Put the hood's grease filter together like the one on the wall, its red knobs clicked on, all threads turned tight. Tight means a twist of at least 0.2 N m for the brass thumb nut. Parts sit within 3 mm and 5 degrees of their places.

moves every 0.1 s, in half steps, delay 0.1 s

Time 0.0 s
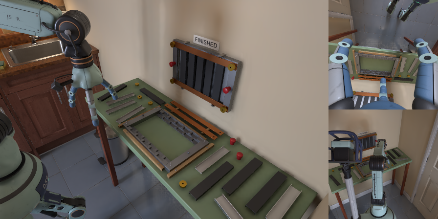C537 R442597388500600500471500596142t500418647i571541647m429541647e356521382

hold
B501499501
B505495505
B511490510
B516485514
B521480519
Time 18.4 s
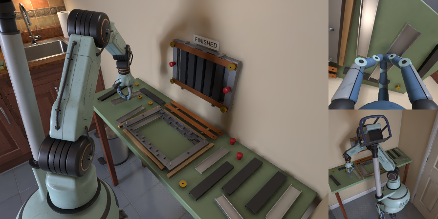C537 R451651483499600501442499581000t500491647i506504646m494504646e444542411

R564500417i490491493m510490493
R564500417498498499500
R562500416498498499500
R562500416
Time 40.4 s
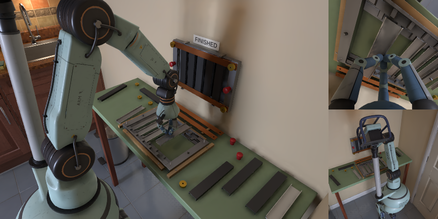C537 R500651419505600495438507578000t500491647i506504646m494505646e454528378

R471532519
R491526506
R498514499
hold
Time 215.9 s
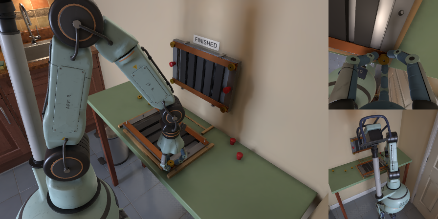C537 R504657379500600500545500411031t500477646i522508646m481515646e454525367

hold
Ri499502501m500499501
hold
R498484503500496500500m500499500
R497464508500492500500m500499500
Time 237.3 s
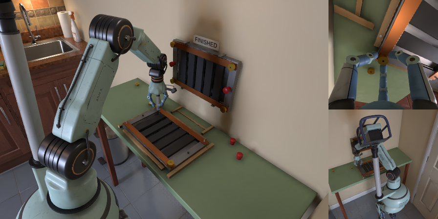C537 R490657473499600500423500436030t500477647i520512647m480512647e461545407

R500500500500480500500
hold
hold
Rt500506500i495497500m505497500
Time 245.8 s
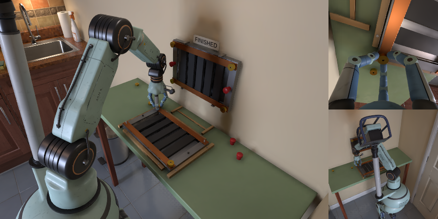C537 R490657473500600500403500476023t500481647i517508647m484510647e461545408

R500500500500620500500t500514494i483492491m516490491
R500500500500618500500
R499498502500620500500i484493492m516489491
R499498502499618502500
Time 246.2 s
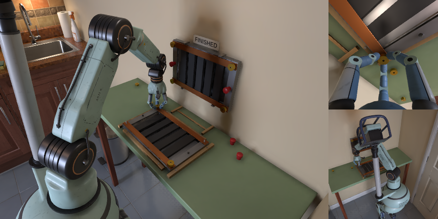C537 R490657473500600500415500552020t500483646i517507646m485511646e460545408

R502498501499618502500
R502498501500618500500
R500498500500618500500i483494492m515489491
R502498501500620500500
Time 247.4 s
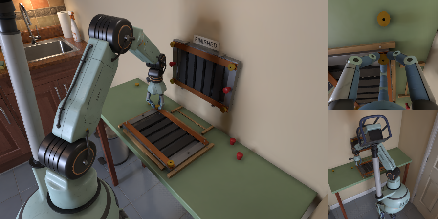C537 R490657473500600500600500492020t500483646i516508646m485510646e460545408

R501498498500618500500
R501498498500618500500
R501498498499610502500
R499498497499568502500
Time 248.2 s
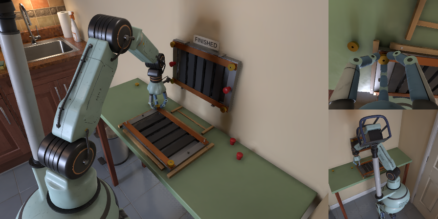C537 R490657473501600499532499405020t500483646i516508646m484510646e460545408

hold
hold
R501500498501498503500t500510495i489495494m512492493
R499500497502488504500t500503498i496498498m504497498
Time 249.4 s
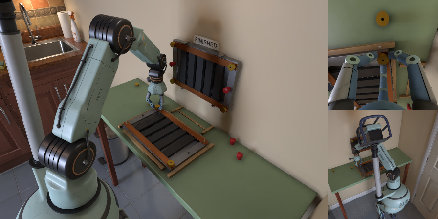C537 R490657473499600501599500514029t500477647i520510646m481512646e461545408

R500500500500384500500
R500500500503382499500
R500500500503382499500
R500500500500382500500
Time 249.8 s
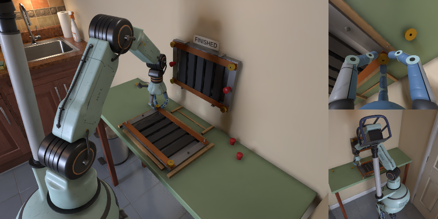C537 R490657473499600501542499591029t500477647i519511646m480512646e461545407

R500500500500386500500
R500500500501384498500
R500500500501384498500
R500500500501382498500
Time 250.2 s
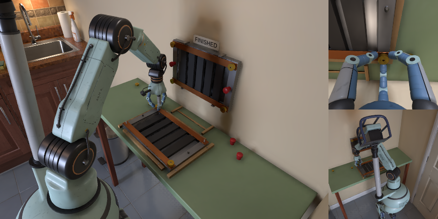C537 R490657473499600501468499595029t500477647i519511646m480512646e461545408

R500500500500382500500
R500500500500382500500
R500500500503384499500
R500500500503384499500
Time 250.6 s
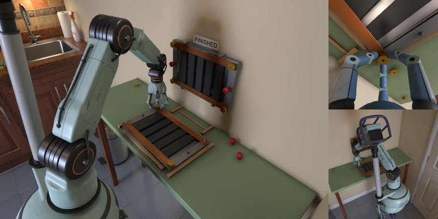C537 R490657473499600501403499525029t500477647i519511646m480512646e461545408

R500500500501382498500
R500500500501382498500
R500500500501382498500
R500500500500392500500
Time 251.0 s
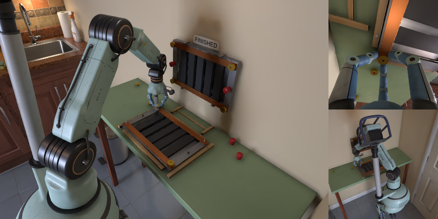C537 R490657473499600501414500450029t500477647i519511646m480512646e461545408

R500500500500432500500
hold
hold
R500500500500500500500
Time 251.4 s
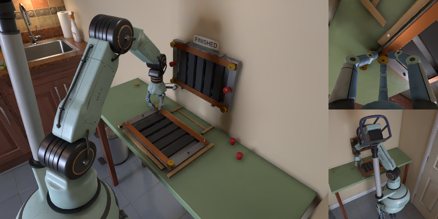C537 R490657473499600500441500419029t500477647i519511646m480512646e461545408

hold
Rt500506500i497498501m504497500
hold
R500500500500502500500t500506500i496498500
Rt500500499i495497500m500500499
R500500500500510500500t500503499i498499499m502499499
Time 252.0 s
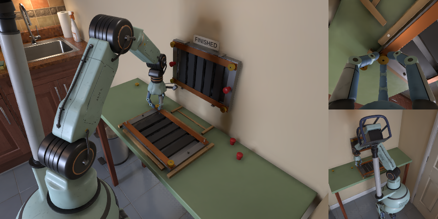C537 R490657473499600500441500419024t500481648i517509647m483510647e461545408

R500500500500552500500t500508496i492496496m508495496
R500500500500594500500t500512495i488494493m513492494
R500500500499614502500t500512495i486493493m513492494
R498498499499620502500t500513494i485493492m514491493
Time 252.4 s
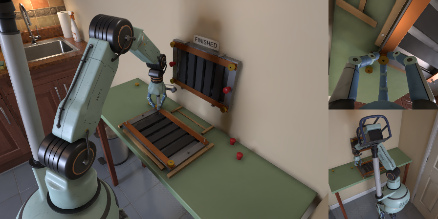C537 R490657473499600501410500455021t500482647i516508647m484510646e461545408

R498498499497620501500t500514494i484492491m515491492
R500498500497618501500i483491491m516490492
R500498500500620500500
R498498499500618500500
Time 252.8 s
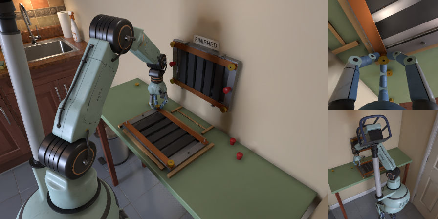C537 R490657473499600500409499542020t500482647i516508647m485509646e461545408

R498498499499620502500
R500500500499618502500
R500500500499618502500
R500498500499618502500
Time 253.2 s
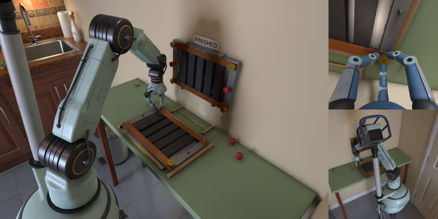C537 R490657473499600501466499594020t500482647i516508647m485509646e461545408

R500498500499618502500
R499498502499618502500
R500498500499618502500i482492490m514490491
R500498500498620499500
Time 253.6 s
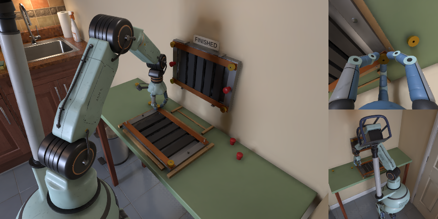C537 R490657473499600501561500580020t500482647i516508647m485509646e461545408

R502498501498620499500
R502498501499618502500
R500498500499618502500
R500498500500618500500
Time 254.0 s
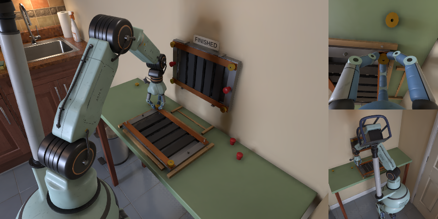C537 R490657473499600500599501513020t500482647i516508647m484508646e461545408

R500498500500620500500
R501498498500618500500
R503498499499620502500
R500498500497610501500
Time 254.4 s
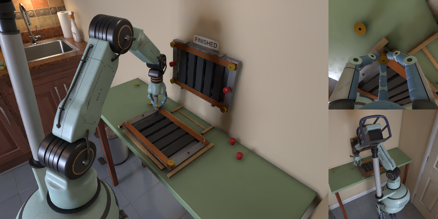C537 R490657473499600501564501423020t500482647i516508646m484508646e461545408

R501498498498568499500
R501498498500526500500
R500500500501494503500
hold
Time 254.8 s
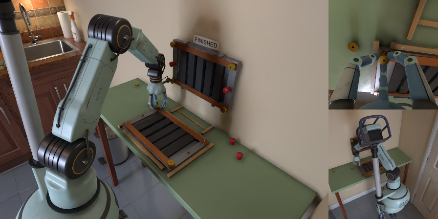C537 R489657474501600500529499404020t500483647i517509647m485509646e460545408

Ri483490490m516491491
hold
hold
Rt500512495i485491492m515493493
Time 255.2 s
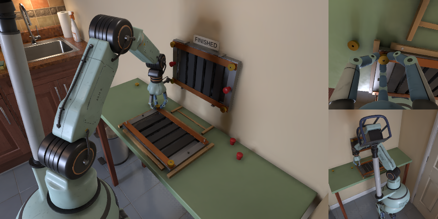C537 R490657474500600500533500406020t500483647i516509646m484509646e461546408

R501498498t500507497i491495496m508496496
R502498497500498500500t500501500i499499500m501499500
R502500497500476500500t500498500i502501500m498501500
R502500497500430500500t500497500i503502500m497502500
R501500498500396500500t500497499i503502499
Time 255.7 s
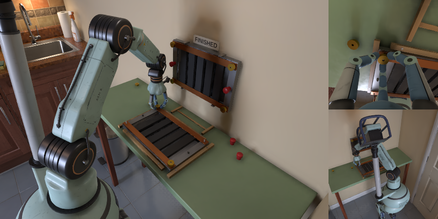C537 R490657473500600500546500411024t500480648i517510647m482509647e461545408

R500500500500384500500i502501500
R500500500500384500500
R500500500502382501500
R500500500502382501500t500499500
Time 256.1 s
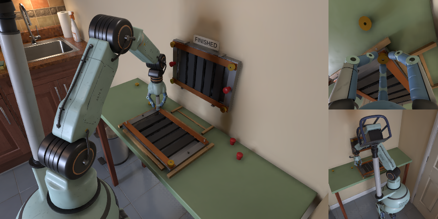C537 R490657473500600500594500467029t500478647i519511647m480511646e461545408

R500500500500382500500
R500500500500384500500m500501500
R500500500500384500500
R500500500500382500500
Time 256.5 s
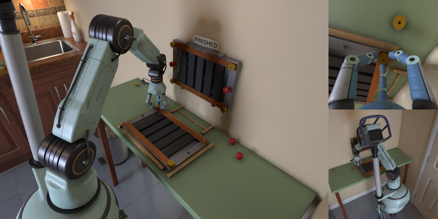C537 R490657473500600500586500552030t500477647i520511647m480511646e461545408

R500500500500384500500
R500500500500384500500
R500500500500382500500
R500500500502384501500
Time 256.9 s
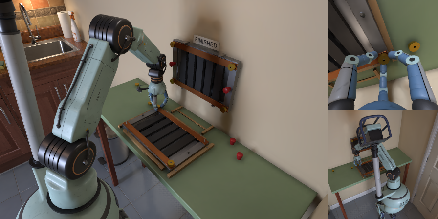C537 R490657473500600500514500599030t500477647i520511647m480511646e461545408

R500500500502384501500
R500500500501384498500
R500500500501384498500
R500500500500386500500
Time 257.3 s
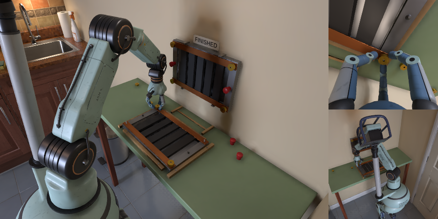C537 R490657473500600500432500573030t500477647i520511647m480511646e461545408

R500500500500384500500
R500500500500404500500
R500500500500452500500
hold
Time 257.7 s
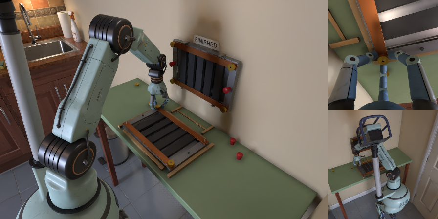C537 R490657473499600500400499498030t500477647i520511647m480511646e461545408

hold
Rt500505500i496497500m504498500
Ri495497500
R500500500500502500500t500505500m504498500
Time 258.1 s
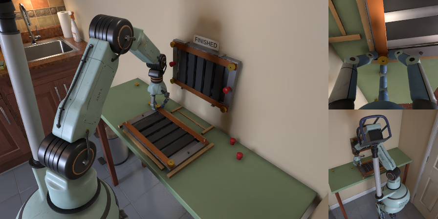C537 R490657473499600500400499496029t500478647i519511647m481511646e461545408

Rt500505500i495497500m499500500
R500500500500502500500t500505498i494497497m506496497
R500500500500504500500t500511494i485492491m515491492
R500500500500518500500t500513493i482490489m519489490
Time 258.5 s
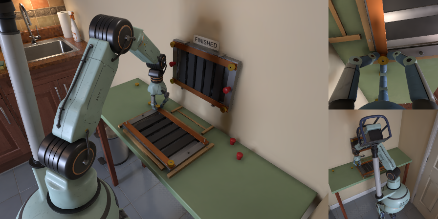C537 R490657473499600500400499497022t500482647i516509647m482510647e461545408

R500500500500534500500
R500498500500540500500i483492490
R500498500500540500500
R500498500500540500500m516489490
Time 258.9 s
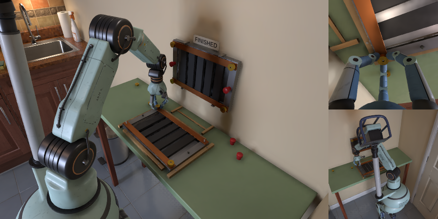C537 R490657473499600500402499521020t500483646i515508646m484510646e461545408

R502498501500540500500
R502498501500540500500
R502498501500542500500t500513494i481492490m517488490
R502498501500540500500t500515492i478491487m519487488
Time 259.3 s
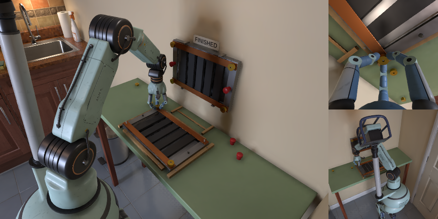C537 R490657473499600500411499546020t500483646i516508646m484510646e461545408

R502498501500540500500t500517491i476490485m521486486
R502498501500540500500i475490484m522485485
R500498500500540500500t500517491
R500498500500540500500i476490485
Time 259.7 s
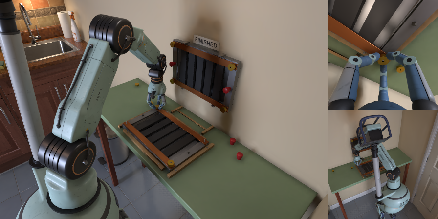C537 R490657473499600500432499574019t500483646i515508646m484510646e461545408

R500498500500540500500
R500498500500540500500
R500498500500540500500
R500498500500540500500
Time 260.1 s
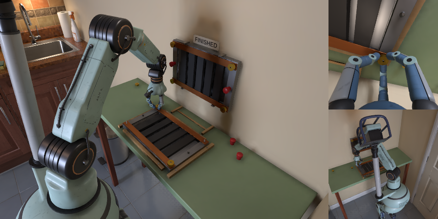C537 R490657473500600500454499589019t500483646i515508646m484510646e461545408

R500498500500540500500
R500498500500538500500
R501498498500538500500
R501498498499540502500
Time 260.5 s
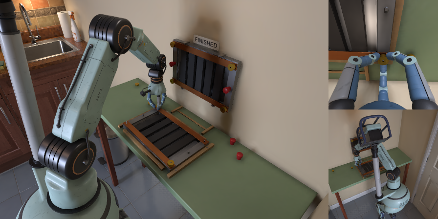C537 R490657473500600501486499599019t500483646i515508646m484510646e461545408

R500498500499542502500
R500498500500542500500
R501498498500540500500
R499498497500540500500
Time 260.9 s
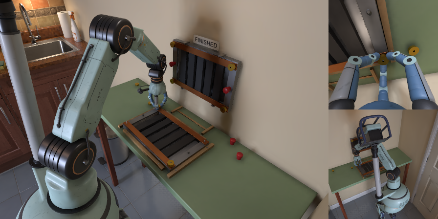C537 R490657473500600500514500599019t500483646i515508646m484510646e461545408

R498498499500538500500i475491485
R500498500500538500500
R500498500500540500500
R501498498500540500500
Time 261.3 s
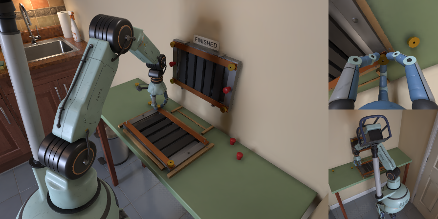C537 R490657473500600500542500591019t500483646i515508646m484510646e461545408

R501498498500540500500
R500498500500540500500
R498498499499540502500
R498498499499542502500
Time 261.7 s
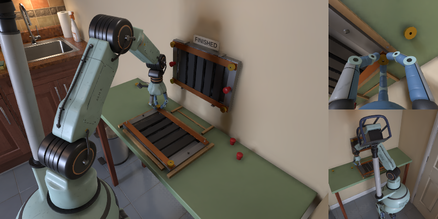C537 R490657473500600500570500571019t500483646i515508646m483510646e461545408

R501498498500538500500
R501496498500522500500
R500496500500508500500
R500498500
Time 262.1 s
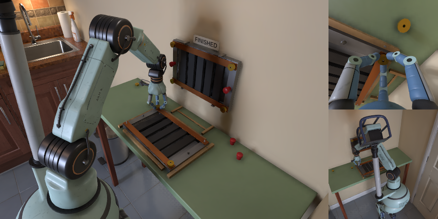C537 R490657473500600500584500554019t500483646i515508646m484510646e461546408

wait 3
R501496498
hold
hold
R500496500500518500500
R500496500500534500500i475492485m523484485
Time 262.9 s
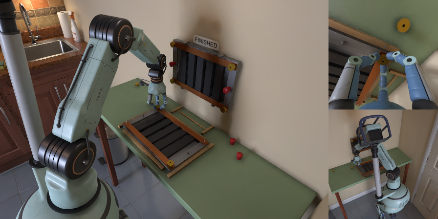C537 R490657473500600500587500550019t500483646i515508646m484510646e461546408

R499496497500540500500
R499496497500542500500
R499496497500542500500
R499496497500542500500
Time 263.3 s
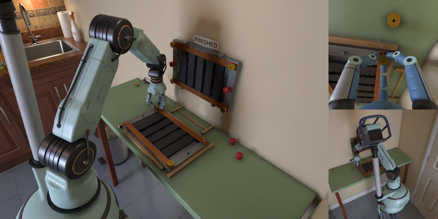C537 R490657473500600500597500525019t500483646i515508646m484510646e461545408

R498496499500542500500
R498496499500542500500
R499496497500540500500i474494485
R499496497500540500500
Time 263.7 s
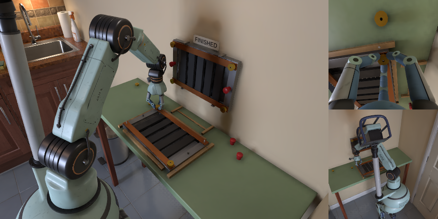C537 R490657473500600500600500491019t500484646i516507646m485511646e461545408

R498496499500530500500i473495485m521481484
R498496499500520500500
R498496499500516500500
R498496499500516500500
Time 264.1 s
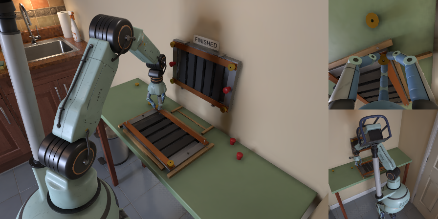C537 R490657473500600500597500475019t500484646i516507646m485512646e461545408

R499496497500514500500
R499496497500514500500i472496485m520480484
R498496499500516500500
R498496499500516500500
